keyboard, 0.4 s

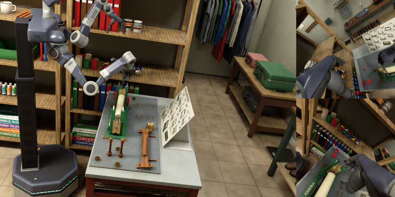R -49 838 1832, -2 100 0, 0 0 100, 42, tips 15 18 124, 21 75 125, 3 76 125, -12 76 122, -27 78 109. L -148 558 2014, 0 100 0, -95 0 -30, 96, tips 15 12 123, 21 -106 124, 4 -106 125, -13 -107 122, -28 -104 102. Base. Camera 1114, 7 46 89, 99 -14 0

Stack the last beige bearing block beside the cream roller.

R> s1 L> s1 B 17 -38 -11.5
